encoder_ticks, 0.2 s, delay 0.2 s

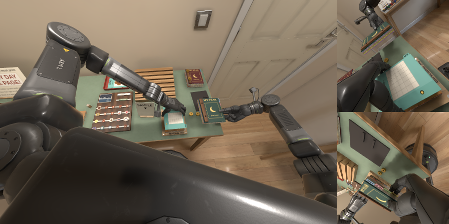R joints 39 41 -49 66 115 -89 77, 410 -166 129, -36 92 13, -5 12 -99, 12, tips 15 37 123, 24 64 125, 6 64 124, -10 43 56, -22 42 51. L joints 90 36 -133 111 49 -16 34, 351 79 63, -5 0 -100, -37 93 2, 96, tips 15 15 121, 21 -112 120, 4 -109 122, -12 -110 119, -28 -105 102. Torso joints 394. Base. Head 17 62. Camera 54 18 667, 45 14 -88, 29 -96 0
2490,2511,1495,2804,3357,1032,2922,12,15,37,123,24,64,125,6,64,124,-10,43,56,-22,42,51,3066,2460,534,3308,2606,1867,2434,96,15,15,121,21,-112,120,4,-109,122,-12,-110,119,-28,-105,102,394,0,0,2048,2241,2752

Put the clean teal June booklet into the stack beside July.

2490,2511,1496,2803,3359,1032,2921,0,18,64,110,21,50,120,5,53,120,-11,43,56,-22,42,51,3053,2460,540,3301,2598,1867,2434,95,13,10,122,21,-104,123,4,-110,122,-12,-107,120,-28,-106,101,394,0,0,2048,2240,2752
